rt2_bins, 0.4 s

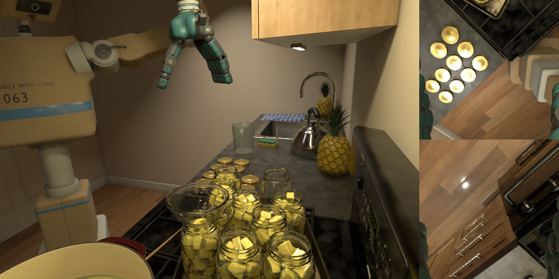R 662 -241 193, 0 0 -100, 0 100 0, 156, tips 0 -96 181, 43 93 184, 14 93 184, -14 93 184, -43 93 184. L 370 473 411, 0 0 -100, 0 -100 0, 156, tips 0 97 180, 43 -93 183, 14 -93 183, -14 -93 183, -43 -93 183. Camera 1123 218 447, -89 35 -28, 38 92 -6

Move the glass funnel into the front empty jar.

0 128 128 128 128 128 128 0 128 128 128 128 128 128 128 128 128 128 128 128 128 128 128 139 127 123 128 118 128 0 128 123 130 128 130 129 128 130 129 128 130 129 128 130 129
